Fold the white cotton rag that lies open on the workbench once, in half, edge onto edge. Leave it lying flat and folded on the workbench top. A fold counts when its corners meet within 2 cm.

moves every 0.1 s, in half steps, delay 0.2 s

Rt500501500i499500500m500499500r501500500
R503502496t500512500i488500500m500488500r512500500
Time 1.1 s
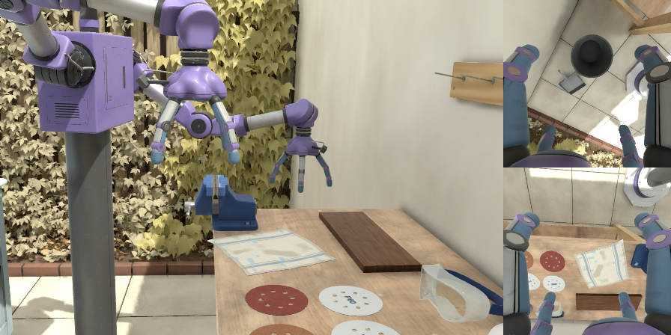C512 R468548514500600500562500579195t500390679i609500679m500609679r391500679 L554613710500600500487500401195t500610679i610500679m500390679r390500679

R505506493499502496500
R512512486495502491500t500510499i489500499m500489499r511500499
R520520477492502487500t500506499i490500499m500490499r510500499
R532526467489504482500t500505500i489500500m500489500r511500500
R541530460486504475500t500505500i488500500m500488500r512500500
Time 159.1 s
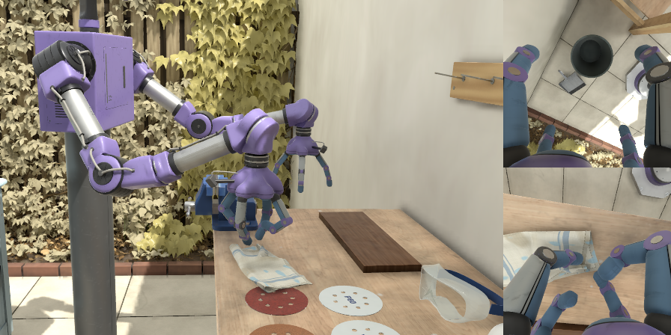C512 R502607539499600498554502584033t500477677i534500633m500530679r466500632 L554613710500600500487500401195t500610679i610500679m500390679r390500679

R500518500
R500518500
R500516500
R500510500
hold
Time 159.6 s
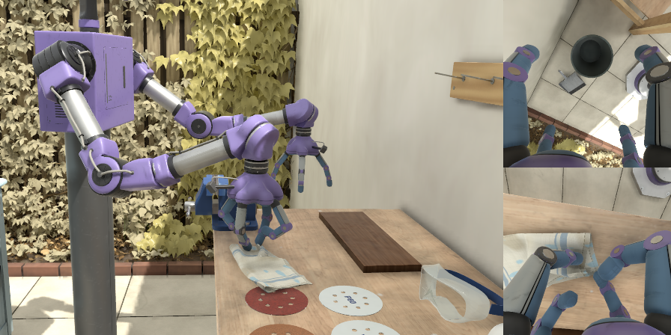C512 R502611539499600498554502584033t500477677i534500633m500530679r466500632 L554613710500600500487500401195t500610679i610500679m500390679r390500679

hold
R494504501498520502500
R491506505498534502500
R493506505498528502500
hold
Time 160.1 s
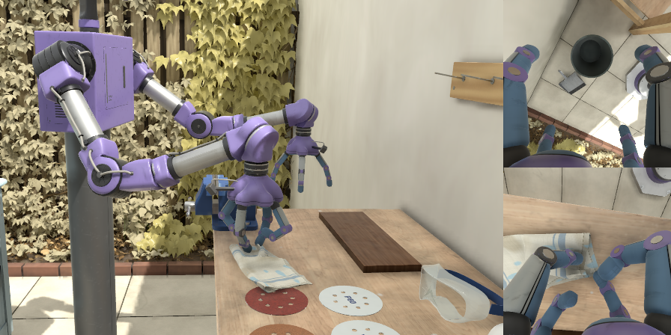C512 R502612540499600498564502577032t500477677i534500633m500529678r466500632 L554613710500600500487500401195t500610679i610500679m500390679r390500679

hold
R498504498
R498504498500500502500
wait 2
Rt500487500
hold
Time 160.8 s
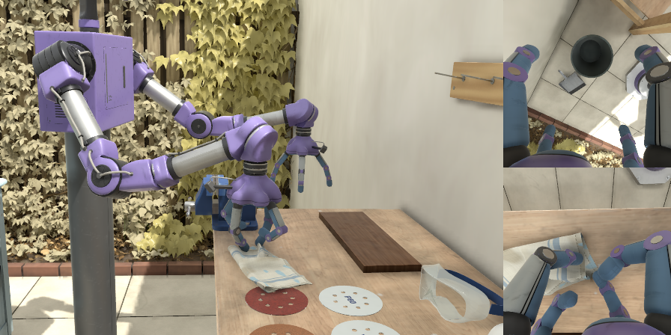C512 R502612540499600498568503574032t500477677i534500633m500528678r466500632 L554613710500600500487500401195t500610679i610500679m500390679r390500679

Rt500487500
Rt500491500
hold
hold
hold
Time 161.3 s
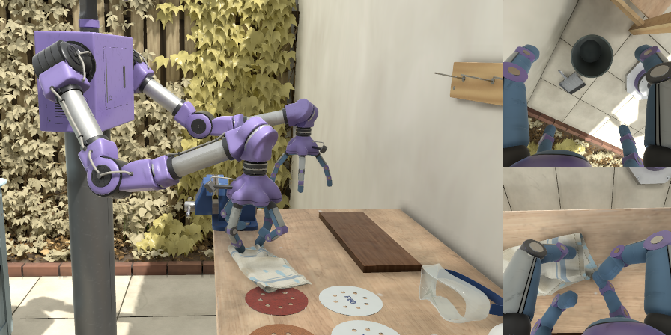C512 R502612540499600498568503574049t500459677i534500633m500528678r466500632 L554613710500600500487500401195t500610679i610500679m500390679r390500679

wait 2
R498506502502510498500
R495508503505520497500
R496506501502516498500
R498506502
hold
